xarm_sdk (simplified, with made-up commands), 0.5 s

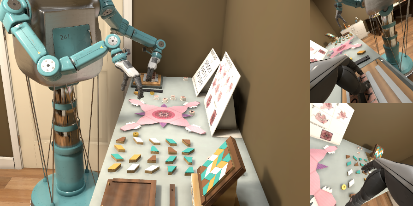R 478 51 197, 0 0 -100, 100 0 0, 96, tips 15 -12 123, 21 106 124, 4 106 125. L 52 557 40, -19 -18 -97, -70 72 0, 12, tips 15 -28 124, 16 -65 126, 7 -45 63. Base. Camera 1551 -892 733, -65 66 -38, 70 71 3
right.set_servo_cartesian([478.0, 51.3, 197.2, -180.0, 0.0, 90.0])
right.set_gripper_position(850)
right.move_thumb(15.0, -12.0, 123.1)
right.move_index(21.2, 105.6, 124.2)
right.move_middle(4.0, 106.3, 125.3)
left.set_servo_cartesian([52.1, 557.1, 40.3, -179.9, -15.2, -135.9])
left.set_gripper_position(106)
left.move_thumb(15.4, -27.8, 124.3)
left.move_index(15.8, -65.0, 125.7)
left.move_middle(6.6, -44.6, 63.1)
base.move(0.0, 0.0, 0.0)

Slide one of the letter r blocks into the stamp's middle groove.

right.set_servo_cartesian([478.1, 51.2, 197.3, -180.0, 0.0, 90.0])
left.set_servo_cartesian([48.2, 561.7, 40.6, -180.0, -15.2, -135.9])
left.set_gripper_position(160)
left.move_thumb(15.4, -23.5, 124.3)
left.move_index(16.0, -69.2, 125.7)
left.move_middle(6.6, -44.1, 66.1)
base.move(0.0, 0.1, 0.0)
